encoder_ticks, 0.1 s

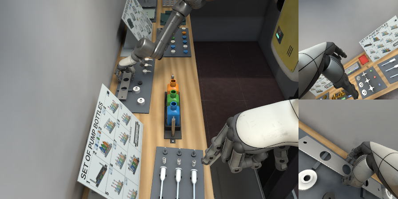R joints 62 45 -105 71 23 -29 99, 759 -282 881, 4 -1 -100, 100 -4 4, 45, tips 14 21 134, 26 82 136, 7 82 135, -11 44 69. L joints -12 83 54 126 91 -96 28, 415 538 1388, 0 0 -100, -100 0 0, 74, tips 9 10 133, 16 -112 134, 6 -47 80, -11 -44 72. Torso joints 901. Base. Camera 550 769 1760, 6 -71 -70, -100 -4 -4
2755,2558,852,2853,2313,1714,3169,45,14,21,134,26,82,136,7,82,135,-11,44,69,1907,2989,2665,3486,3087,959,2369,74,9,10,133,16,-112,134,6,-47,80,-11,-44,72,901,0,0,2048

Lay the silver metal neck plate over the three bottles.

2782,2588,843,2926,2313,1676,3184,30,14,30,133,26,76,135,7,76,134,-11,44,66,1906,2987,2667,3487,3087,958,2368,74,9,10,133,17,-113,135,6,-47,81,-11,-44,72,902,0,0,2048
